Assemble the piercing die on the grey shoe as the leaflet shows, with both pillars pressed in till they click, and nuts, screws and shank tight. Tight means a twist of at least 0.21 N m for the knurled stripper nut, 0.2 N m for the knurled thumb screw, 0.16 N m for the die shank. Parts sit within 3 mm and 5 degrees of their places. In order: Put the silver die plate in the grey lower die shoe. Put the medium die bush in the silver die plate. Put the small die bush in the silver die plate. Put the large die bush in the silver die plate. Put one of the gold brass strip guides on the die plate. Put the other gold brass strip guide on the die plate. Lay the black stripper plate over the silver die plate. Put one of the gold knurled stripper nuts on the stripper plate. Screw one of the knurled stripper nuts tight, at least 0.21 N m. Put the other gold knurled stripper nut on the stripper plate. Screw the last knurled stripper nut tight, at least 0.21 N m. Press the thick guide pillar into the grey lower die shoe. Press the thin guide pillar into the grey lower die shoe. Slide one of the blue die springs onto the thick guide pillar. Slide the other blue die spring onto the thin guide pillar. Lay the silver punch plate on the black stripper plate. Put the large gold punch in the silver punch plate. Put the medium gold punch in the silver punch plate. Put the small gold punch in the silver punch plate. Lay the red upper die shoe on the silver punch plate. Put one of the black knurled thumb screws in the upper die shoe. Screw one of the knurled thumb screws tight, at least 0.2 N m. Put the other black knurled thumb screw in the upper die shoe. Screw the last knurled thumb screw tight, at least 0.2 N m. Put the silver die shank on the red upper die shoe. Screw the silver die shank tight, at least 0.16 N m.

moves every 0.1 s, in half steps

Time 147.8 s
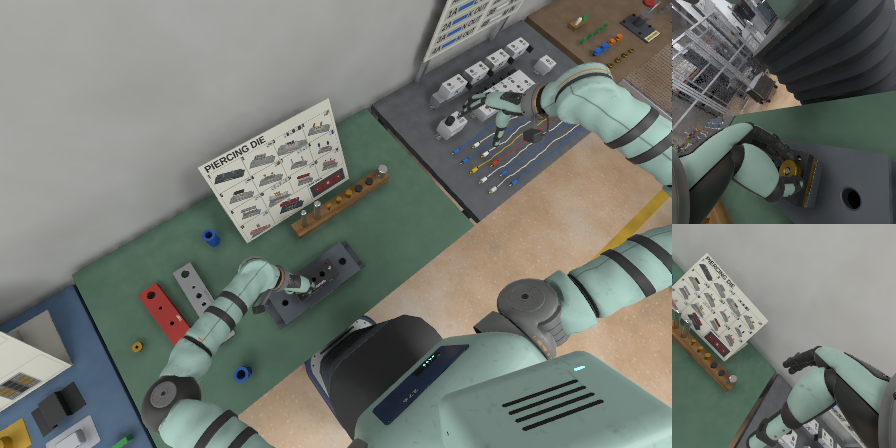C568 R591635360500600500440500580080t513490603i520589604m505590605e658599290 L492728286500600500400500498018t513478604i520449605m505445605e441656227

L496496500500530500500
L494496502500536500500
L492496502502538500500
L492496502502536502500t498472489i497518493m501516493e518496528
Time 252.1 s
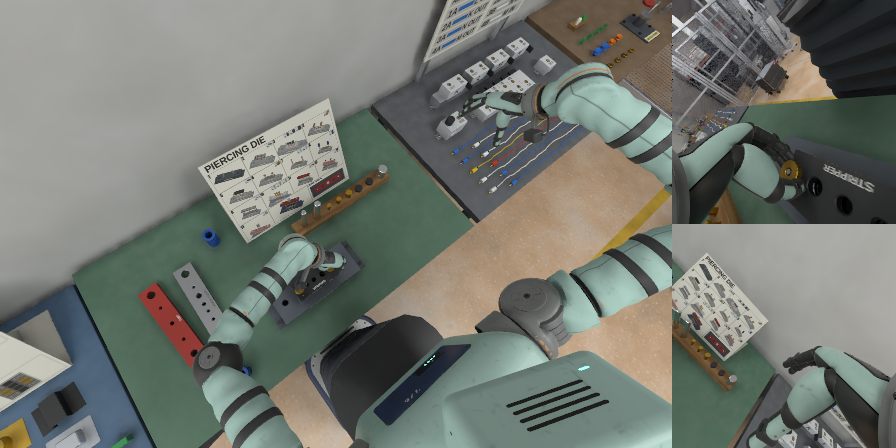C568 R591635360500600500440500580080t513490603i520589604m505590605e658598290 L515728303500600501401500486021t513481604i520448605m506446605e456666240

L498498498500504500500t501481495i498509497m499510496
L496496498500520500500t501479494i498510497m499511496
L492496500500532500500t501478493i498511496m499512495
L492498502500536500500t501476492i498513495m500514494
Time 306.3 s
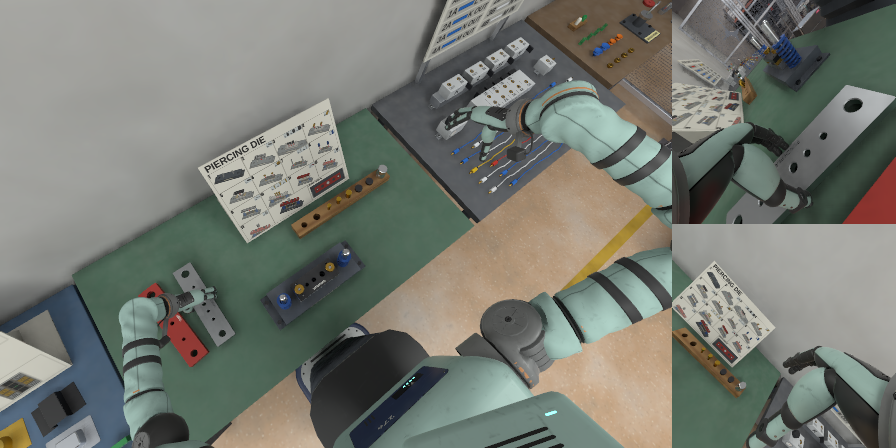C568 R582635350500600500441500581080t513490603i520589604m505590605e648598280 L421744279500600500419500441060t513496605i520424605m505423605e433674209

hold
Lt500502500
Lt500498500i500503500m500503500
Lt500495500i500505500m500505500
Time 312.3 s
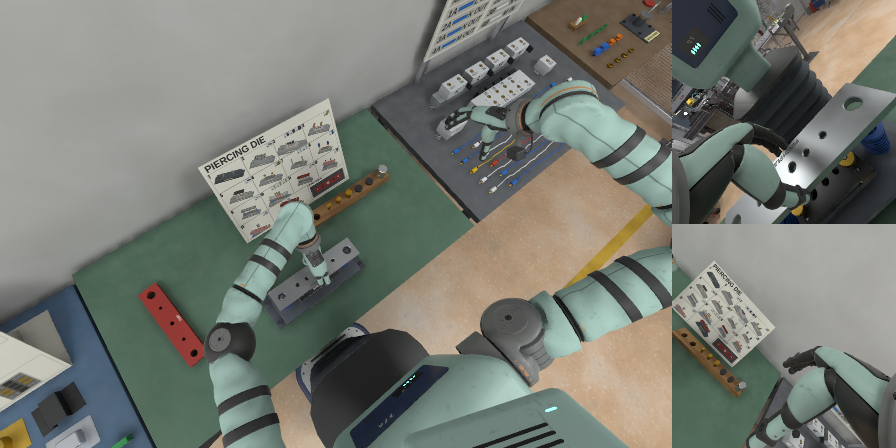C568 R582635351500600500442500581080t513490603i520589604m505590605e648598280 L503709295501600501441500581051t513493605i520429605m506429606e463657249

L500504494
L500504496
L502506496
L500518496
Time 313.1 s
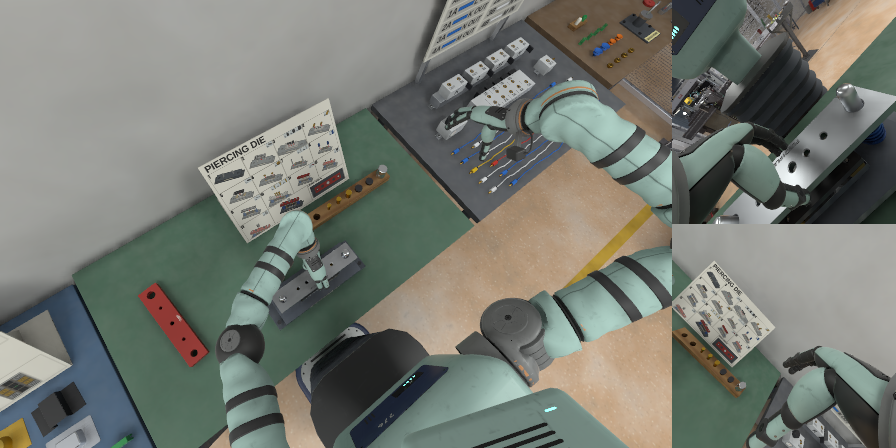C568 R582635351500600500441500581080t513490603i520589604m505590605e648598280 L503721295501600501441500581051t513493605i520429605m506429606e466664248

L500506496
L500498496
Lt505455485m498523493
hold
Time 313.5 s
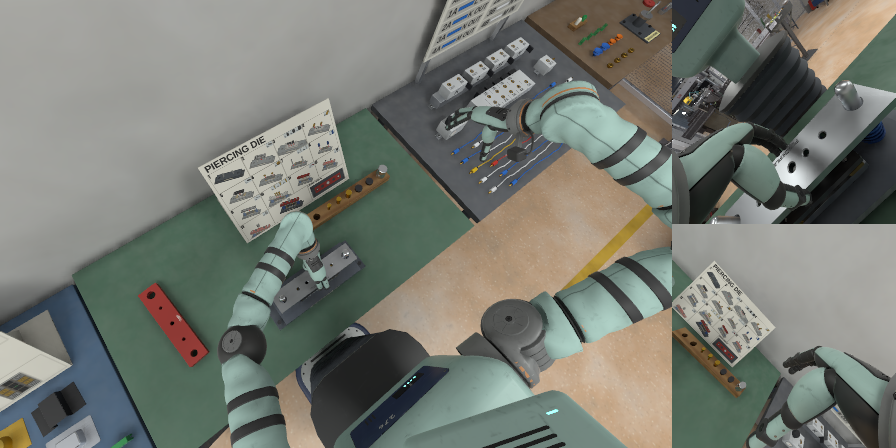C568 R582635351500600500441500581080t513490603i520589604m505590605e648598280 L503721294501600501441500581051t513493605i520429605m506429605e467665248

hold
L500504496t502475496i499512499m500512497
L500502496t500501500i501500500m501500500
Li500499500m501499500
Lt500501500i500498500m500498500
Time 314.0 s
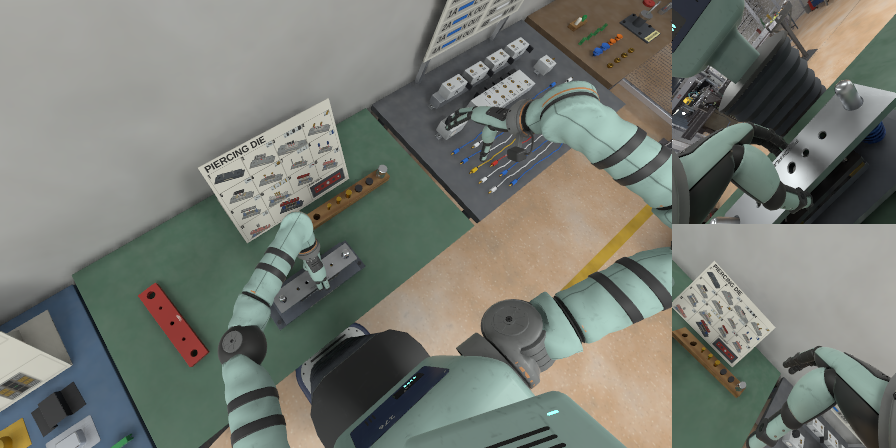C568 R582635350500600500441500581080t513490603i520589604m505590605e648598280 L503722294501600501441500581055t513496605i520428605m506428605e467665248

Lt500501500i500498500m500498500
Li500497500m500497500
Lt500508499i500492500m500492500
Lt500507499i500491500m500491500
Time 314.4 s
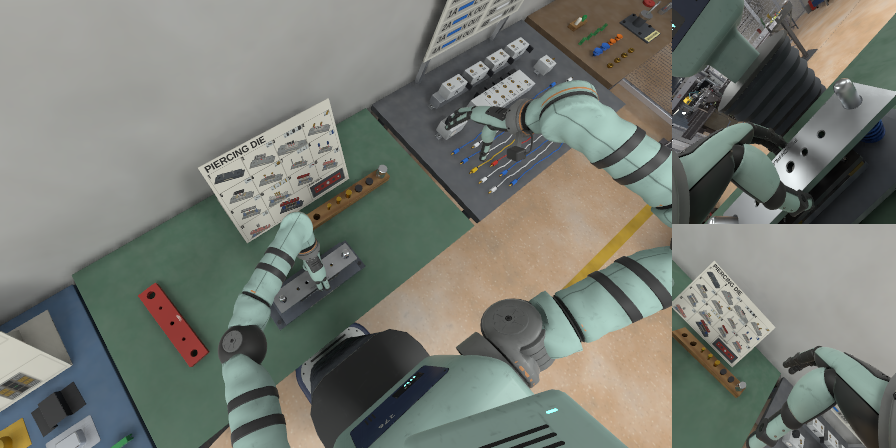C568 R582635351500600500441500581080t513490603i520589604m505590605e648598280 L503722294501600501441500581062t513498604i520424605m506424605e467665248

Lt500504500i500495500m500495500
R498494496t500505501i500492501m500494500 L500486498t500499500i499500500m499500500
R494488498500498500500t500511501i500486501m500489500 L500468498i500503500m499503500
R488488502500494500500t500512501i500486501m500488500 L498446496500498500500
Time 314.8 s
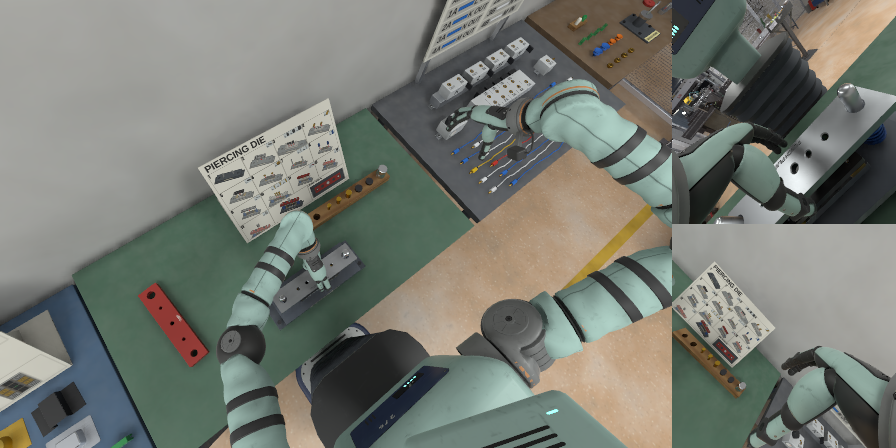C568 R582634351500600500441500581076t513494604i520581606m505584605e647598281 L503719294501600501441500581069t513501604i520420605m505420605e466664248

R480494504500492500500t500513500i500489500m500488500 L494422492500492500500
R470504506500488500500t500511500i500489500m500488500 L486406488500484500500
R462514510502486500500t500512500i500490500m500488500 L480402484498476500500
R458520512502484500500t500505500i500499500m500498500 L476408480498468498500
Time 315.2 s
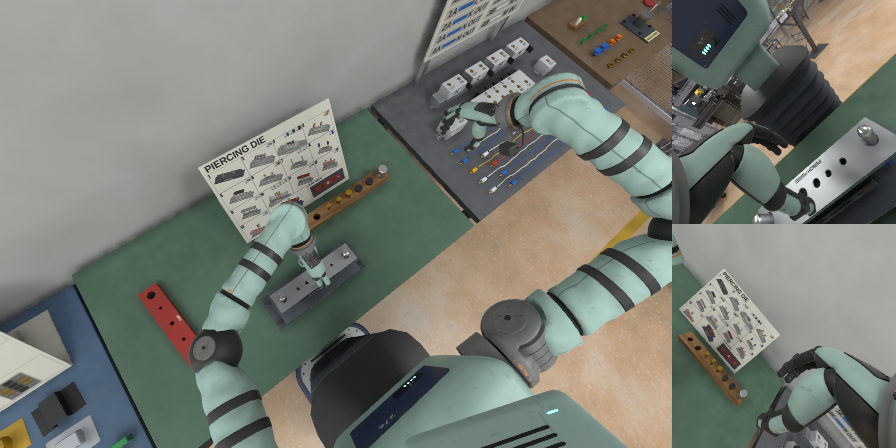C568 R575635353500600500434500575047t513509605i520567606m505569605e647605289 L500700293500600502432499573067t513500604i520421605m505421605e456654246

R458526512500482500500t501518498i499493499m500492499 L472420478498464498500e440454469
R458530512500484500500t500502500i500497500m500496500 L472432478498462500500
R460532512500484500500t500501500i500498500m500498500 L472440478498462500500
R460532512502484500500t501514497i500491499m500491498 L472448476500464498500
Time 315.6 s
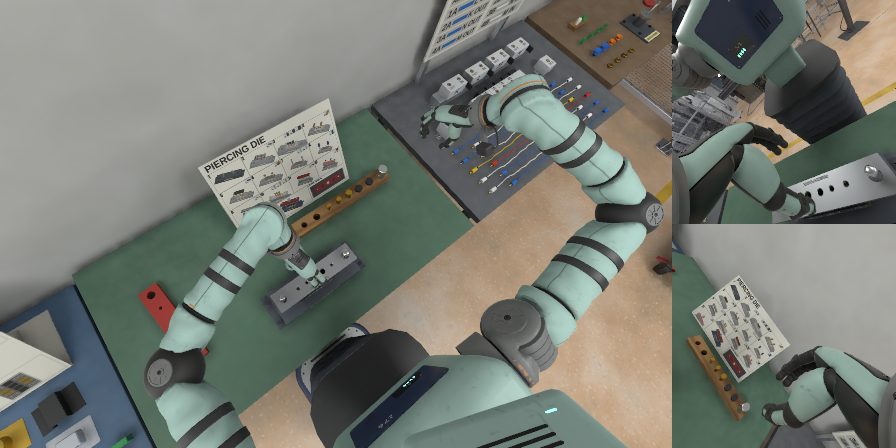C568 R566643356500600499425501566034t513517604i520563605m505564605e643621304 L495685289499600502414499552067t513500604i520421605m505421605e443645238

R460534510502484502500t500499500i501500500m500499500 L472452476500464498500
R462536508500486500500i500501500 L472456476498462500500
R464536508500486500500 L472458478498464500500
R466538510502486500500i500502500 L472462478498464498500
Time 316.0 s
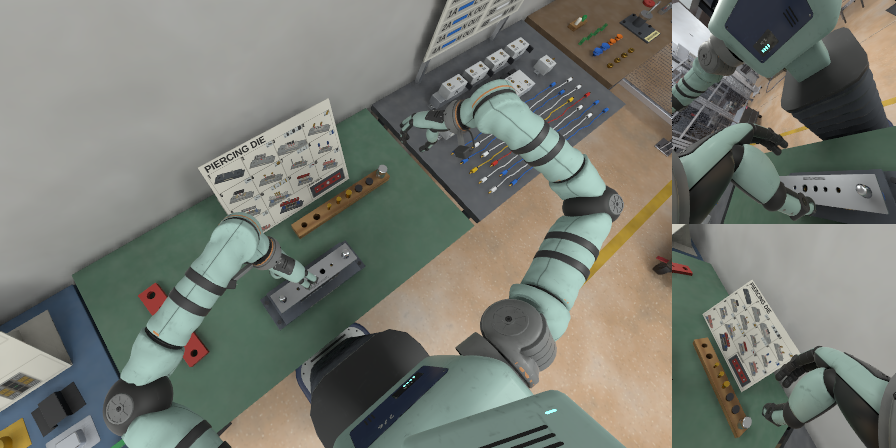C568 R558651359500600499418500557032t513517604i520562605m505563605e637631311 L488676284499600501403499526067t513500604i520421605m505421605e434641228

R468540510502486500500 L472464478500464498500
R468542508500486502500 L472466478500464500500
R470542508500488502500 L472468478500464500500
R470542508502488500500 L472470478500464500500
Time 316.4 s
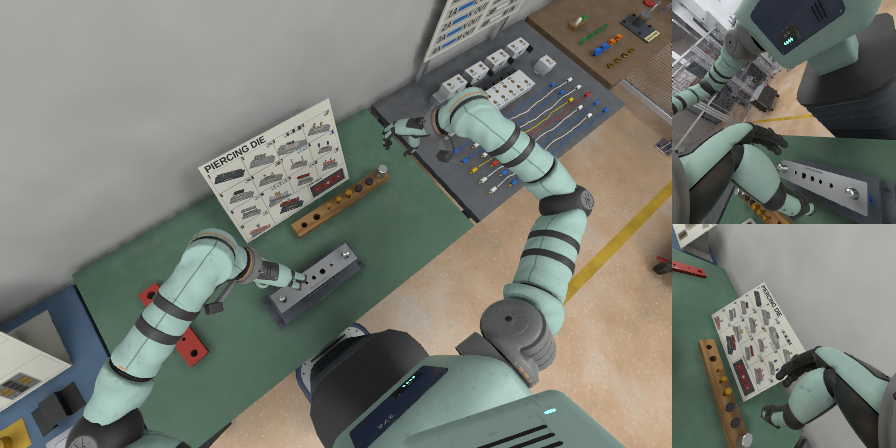C568 R551661362500600499413500549034t513516604i520563605m505563605e631640315 L482669280499600502400499498067t513500604i520421605m505421605e427637218

R470542506502488500500 L472470478498462498500
R472542506500490500500 L472472478500464498500
R474544506500490500500 L472474478500464500500
R476546506502490500500 L472476478500464500500
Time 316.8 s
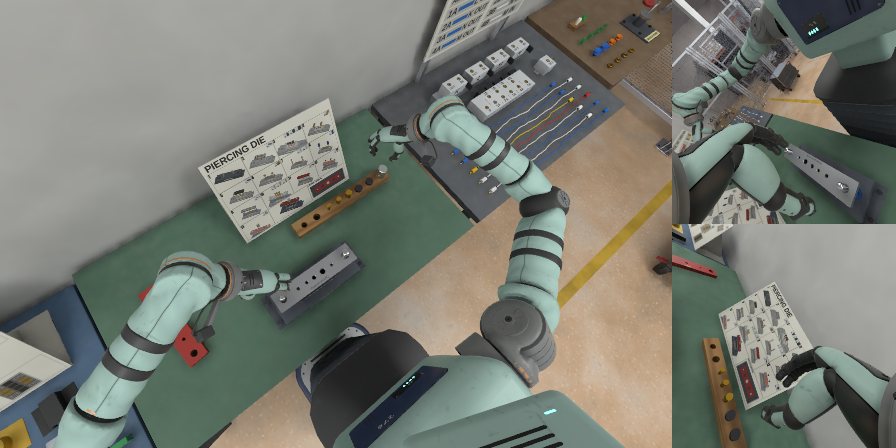C568 R545671364500600499409500541034t513516604i520563605m505563605e626647318 L476663275499600501405500470067t513500604i520421605m505421605e422632206

R478546506502490500500 L472476478500464500500
R478546504500492500500 L474476476500464500500
R478548504500492500500 L474476478498464500500
R480548504502492500500 L472478478498464500500
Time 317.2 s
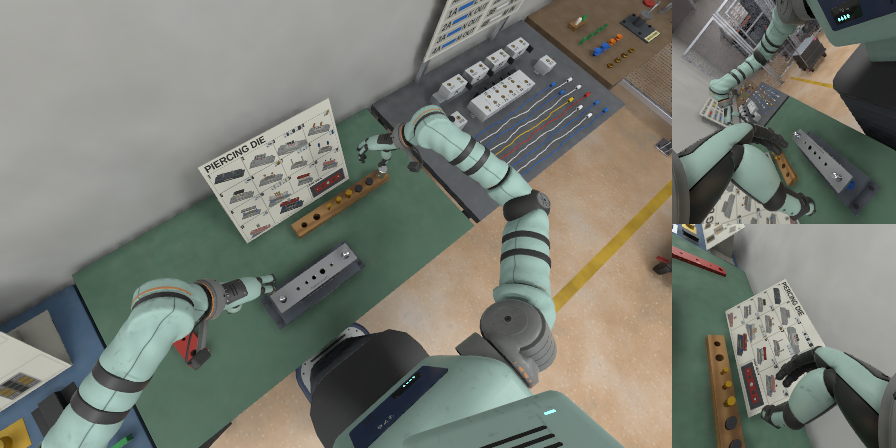C568 R540682366500600499406500534034t513516604i520563605m505563605e621654319 L470658271499600501417499445067t513500604i520421605m505421605e420627195

R482550506502492500500 L472480478500464500500
R484548504500494502500 L474480478500464500500
R486548502500494500500 L474480478500462500500
R486550502502494500500 L472482478500464500500
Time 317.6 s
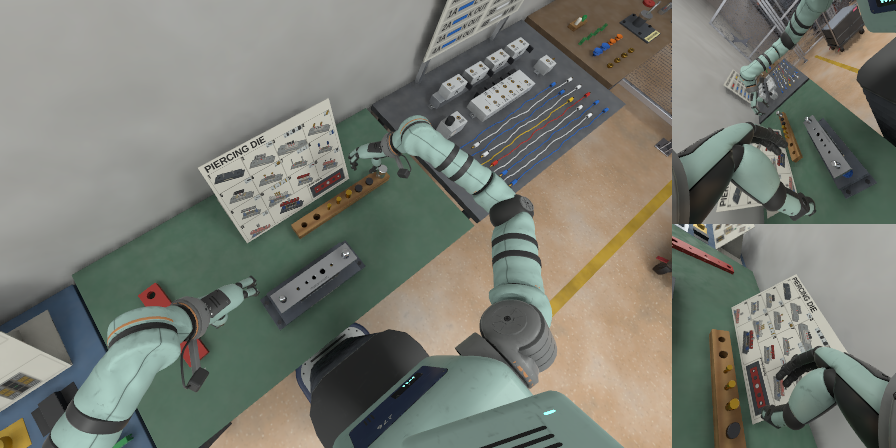C568 R536694367500600499404500529034t513516604i520563605m505563605e616661319 L464654267499600500436499423067t513500604i520421605m505421605e420622184

R488552502502496500500 L472484478500464500500
R490550502500496500500 L474486478500464500500
R490550502500496500500 L474486478500464500500
R492552502502496500500 L472486480500464500500
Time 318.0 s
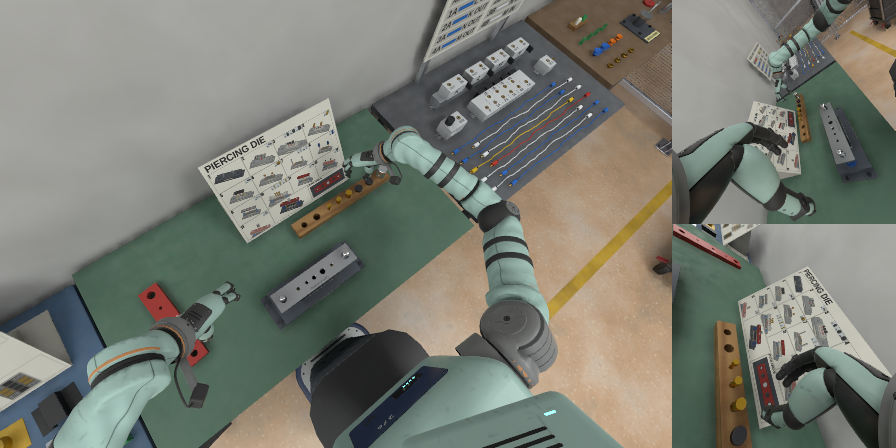C568 R533706368500600499403500526034t513516604i520563605m505563605e612668318 L458652262499600500460500409067t513500604i520421605m505421605e422618174

R494552500 L474488480500464500500
R496550500 L474490478500462500500
R496546500500498500500 L474492478500462500500
R498540498 L474496478500464500500
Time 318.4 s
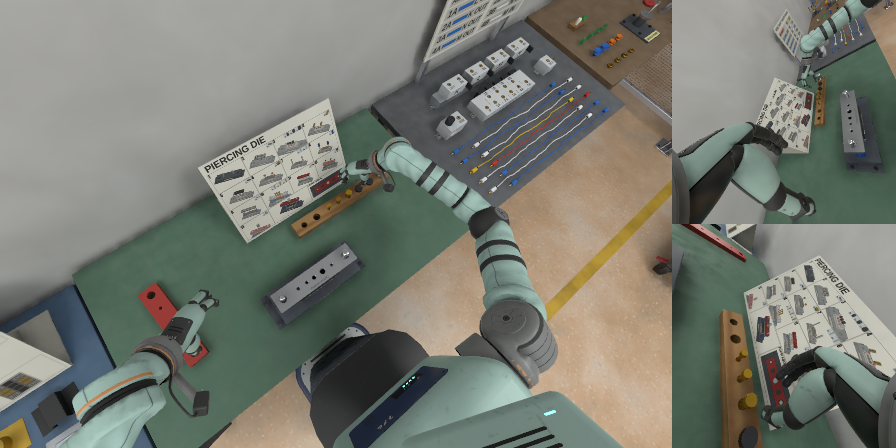C568 R532718368500600499403500524034t513516604i520563605m505563605e609673317 L452650258500600500487500401067t513500604i520421605m505421605e424615166

R500532498 L474500480500466500500
R500524498 L480506484500472500500
R500516498 L486510488500482500500
R500508498 L492510492500490500500
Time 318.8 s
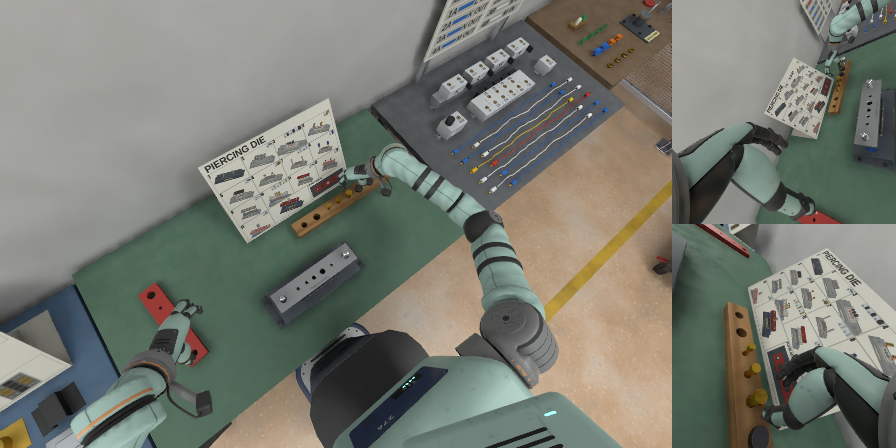C568 R532724368500600499403500524034t513516604i520563605m505563605e607676315 L447652255500600500508500400067t513500604i520421605m505421605e426614161

R500502500
hold
R502496498
hold
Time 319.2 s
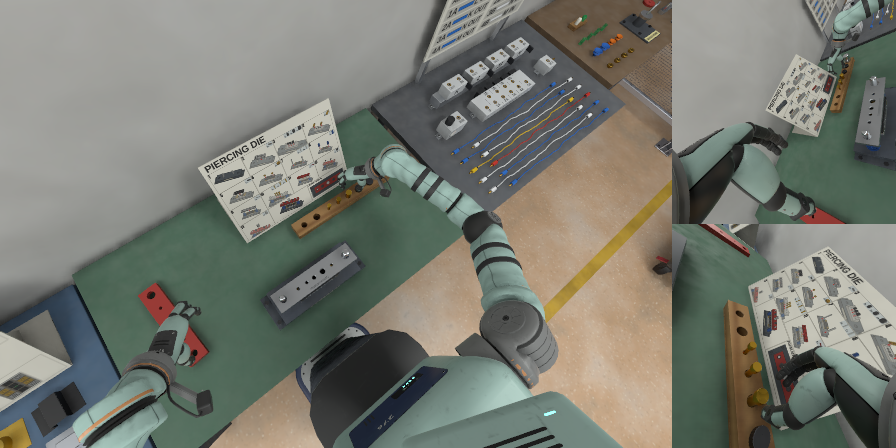C568 R531725369500600500403500524034t513516604i520563605m505563605e607676315 L447653254500600500510500400067t513500604i520421605m505421605e426615161

hold
hold
R500494496 L502500498
hold
L502498498
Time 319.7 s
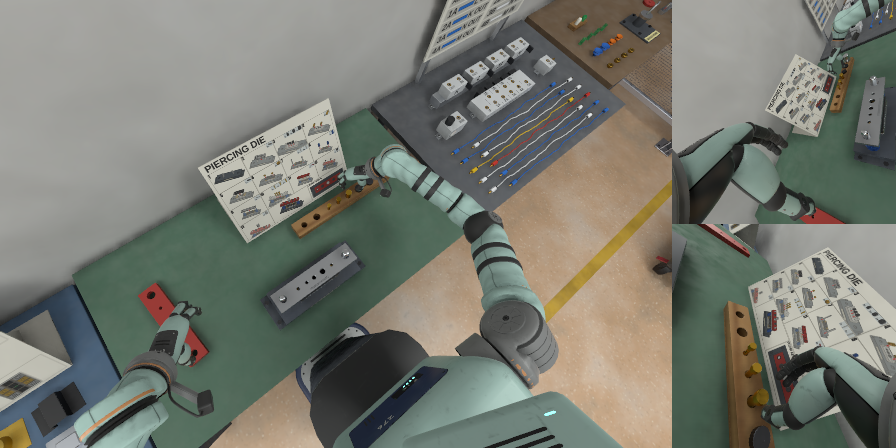C568 R532724368500600500403500524034t513516604i520563605m505563605e608676315 L447653254500600500510500400067t513500604i520421605m505421605e426615161

R502496498
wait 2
R500504496
R498512496502500502500t500502500i500498500m500498500
R496522496t500503500i500499500m500499500
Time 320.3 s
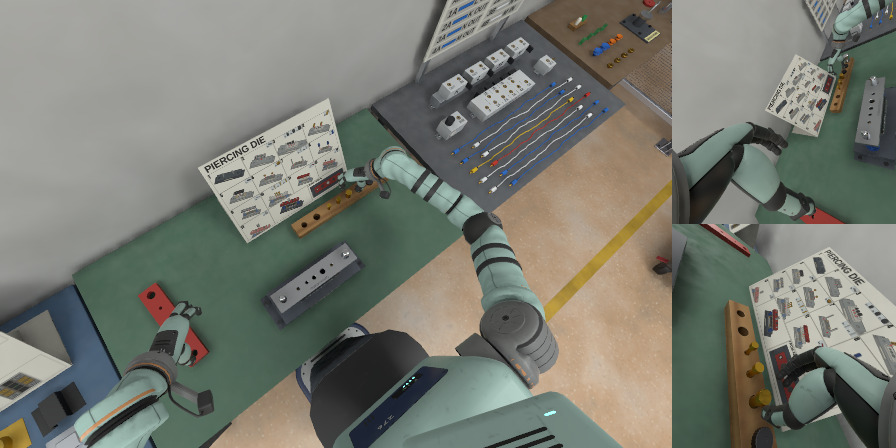C568 R531727368499600500403499524033t513516604i520562605m505562605e607677315 L447653254500600500510500400067t513500604i520421605m505421605e426615161

R498528496t500507499i500497499m500497499
R500526498t499500500i500499500m500499500
R502520498t500503500i500498500m500498500
R502510498t500499501i500500501
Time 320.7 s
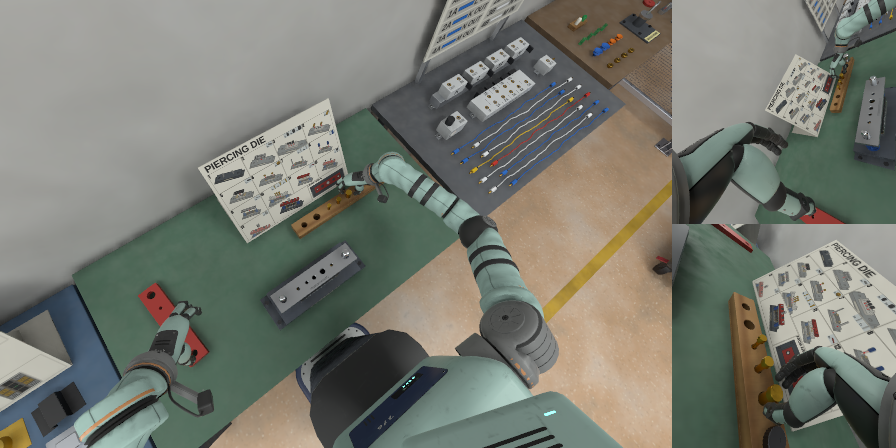C568 R531733368499600500403499524028t513520604i520560605m505560605e606680314 L447653254500600500510500400067t513500604i520421605m505421605e426615161

Rt500502500
Rt500506499i500497500m500497500
Rt500502500m500498500
Rt500504500i500494499m500496500
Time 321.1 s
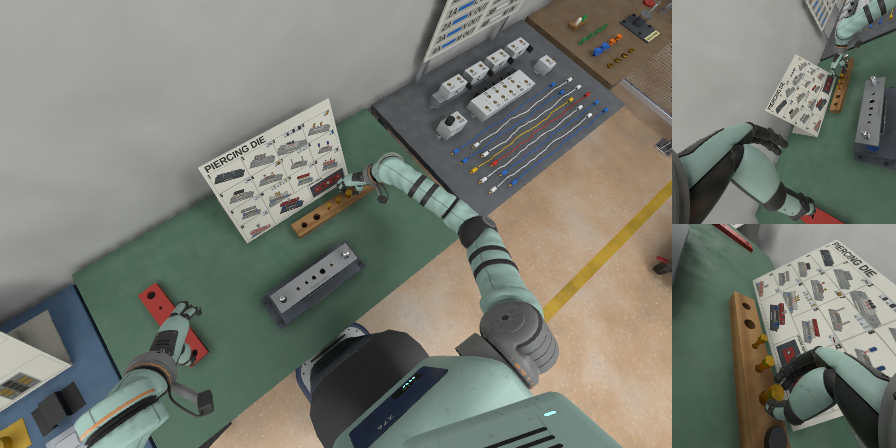C568 R531733368499600500403499524022t513523604i520558605m505558605e606680313 L447653254500600500510500400067t513500604i520421605m505421605e426615161

Ri500495500m500496500
Rt500503500i500495500m500496500
Rt500503500i500496500m500496500
Rt500499500i500500499m500496500
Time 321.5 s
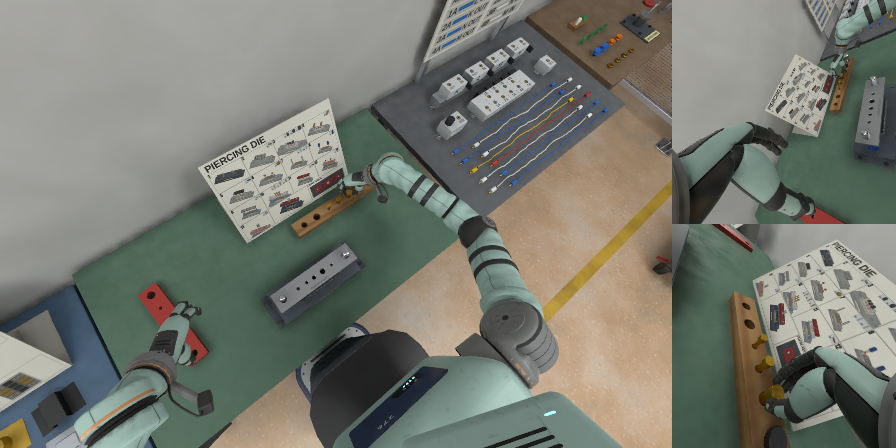C568 R531733368499600500403499524016t513524605i520553605m505554605e606680314 L447653254500600500510500400067t513500604i520421605m505421605e426615161

Ri500501500m500498500
Rt500505499i500498500
Rt501508498i499496499m500499499
Rt500506499i499497500m500500499
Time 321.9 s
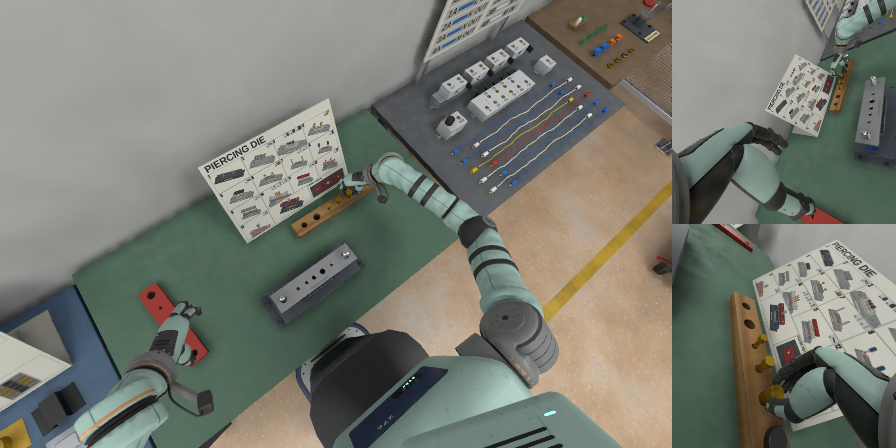C568 R531733368499600500403499524015t513525604i520553605m505553605e606680314 L447653254500600500510500400067t513500604i520421605m505421605e426615161

Ri499497499m500498499
Rt500505499
Ri500496499m500497499
R500494498t501506498
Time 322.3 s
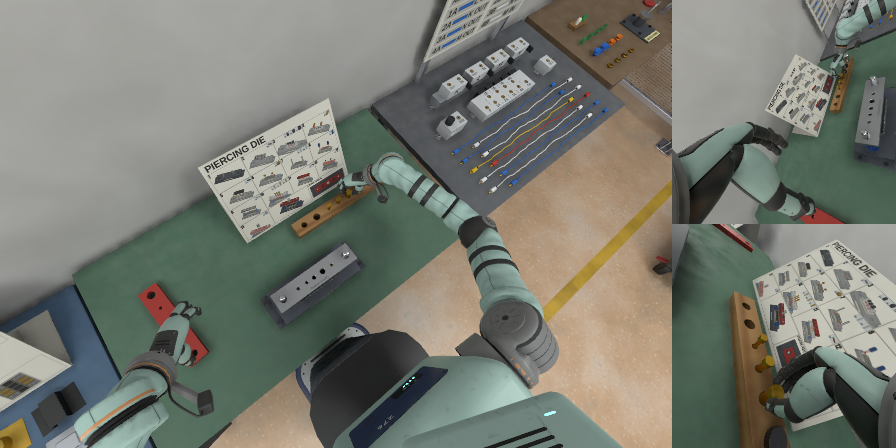C568 R531733368499600500403499524015t513525604i520553605m505553605e606680313 L447653254500600500510500400067t513500604i520421605m505421605e426615161

R500484498
R502468498
R500446496
R498430490500502500500t500507499i499496499m500497499e512478510
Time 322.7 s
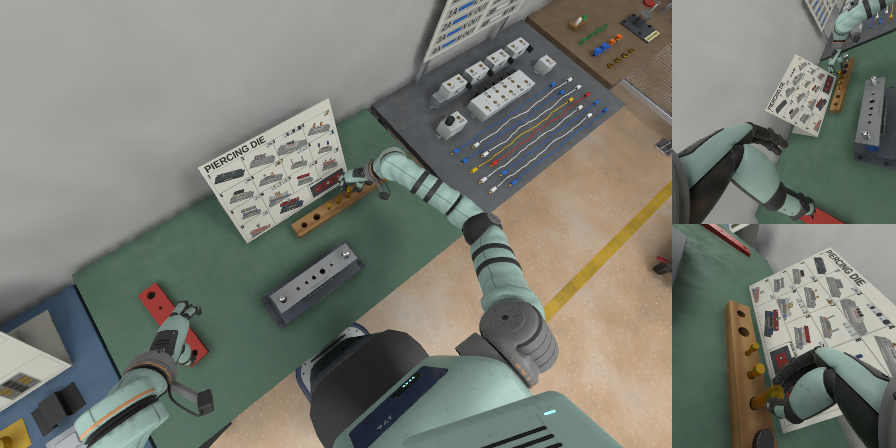C568 R530724367499600501403499524015t513525604i520553605m505553605e608678315 L447653254500600500510500400067t513500604i520421605m505421605e426615161

R492422470500508500500e522478506
R484422446500514500500t500508499
R479434428500520500500t501508498m500496499
R473446416498524500500i499495499
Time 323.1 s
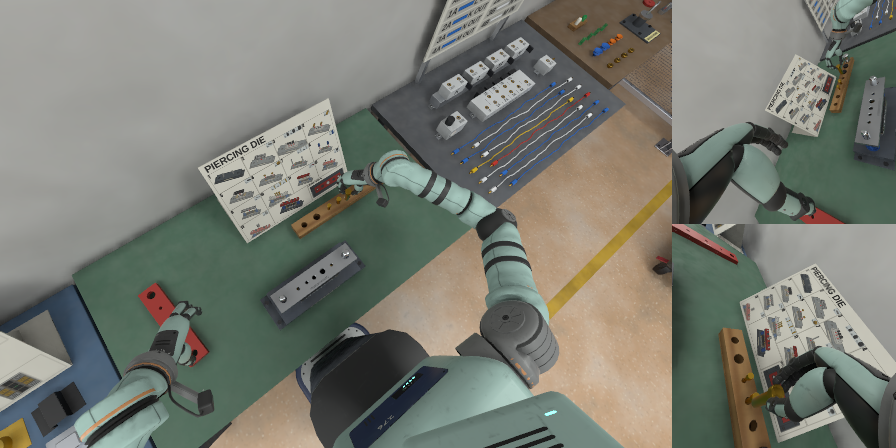C568 R527710355500600501407499536015t512526605i520553606m505553605e614672315 L447653254500600500510500400067t513500604i520421605m505421605e426615161

R471456410498526500500
R471464406498526500500
R469472404498526500500e480510502
R469478404498528500500
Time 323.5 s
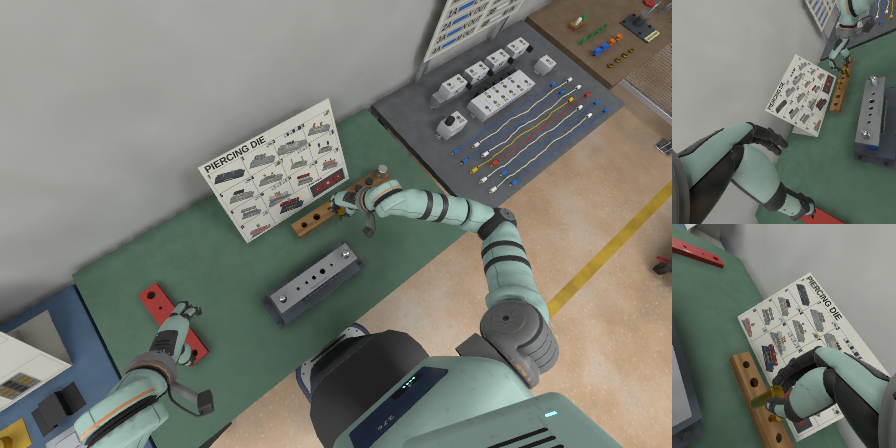C568 R520703335500600501416499554014t513525605i520552606m505553605e613672316 L447653254500600500510500400067t513500604i520421605m505421605e426615161

R469482404498528500500
R469486402500528500500
R467492402500528500500
R467498404498528500500
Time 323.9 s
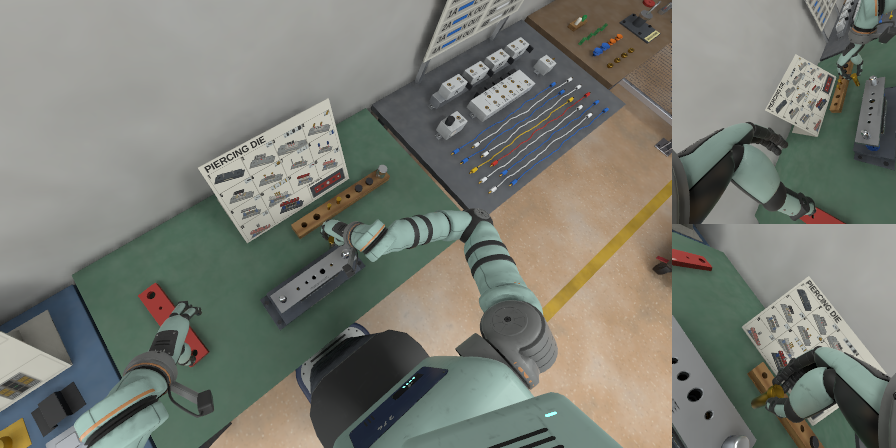C568 R513701313500600501430499571014t513525605i520552606m505553605e601676317 L447653254500600500510500400067t513500604i520421605m505421605e426615161

R471506412498526500500
R477514426500522500500
R486520448500514500500
R494520472498508498500 L504496500
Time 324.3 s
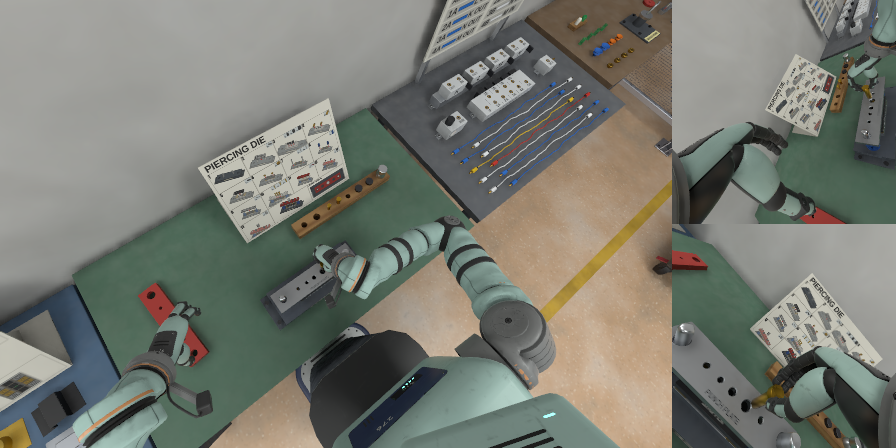C568 R508705299500600501440499580014t513525605i520552606m505553605e587682314 L447653254500600500510500400067t513500604i520421605m505421605e426615161

R500512488
R502504496
hold
hold
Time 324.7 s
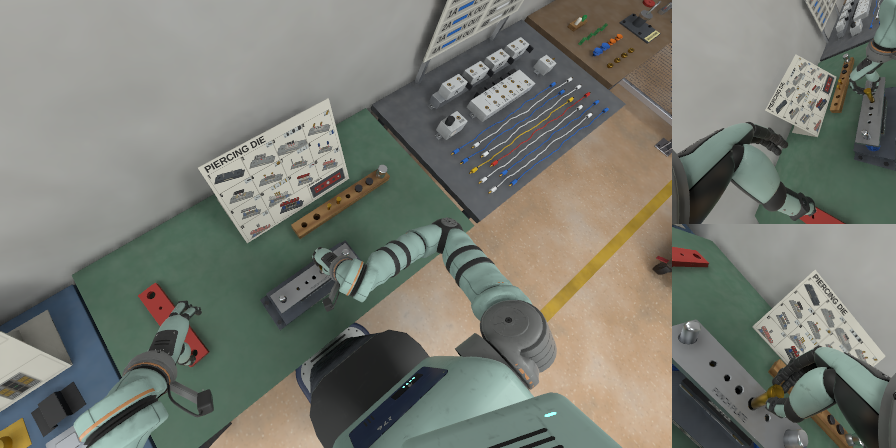C568 R508707298500600500441500581014t513525605i520552606m505553605e585683313 L447653254500600500510500400067t513500604i520421605m505421605e425615161

hold
hold
R504496500
L504498498500498502500
hold
